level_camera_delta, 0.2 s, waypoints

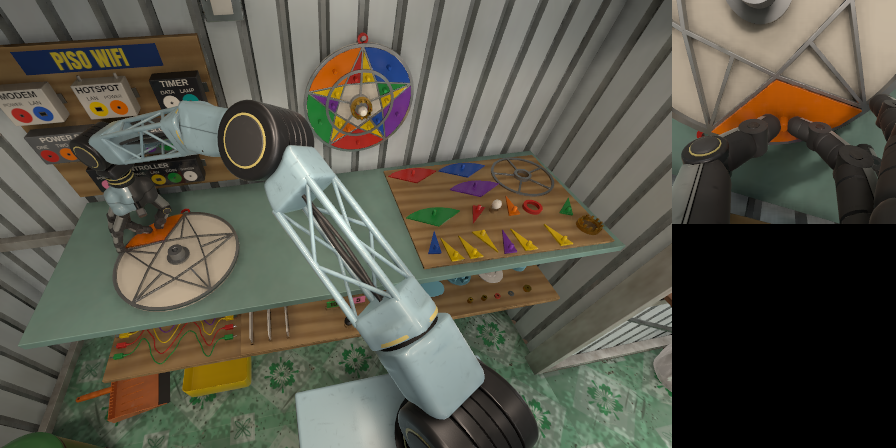R -534 684 601, -4 100 3, -81 -1 -58, 6, tips 0 -16 175, 30 94 176, 0 13 178, -30 94 176. Base. Camera 723, 0 75 66, 100 0 0

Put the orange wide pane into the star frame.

R498504501497500497494t500514494i500500500m500477489r500500500
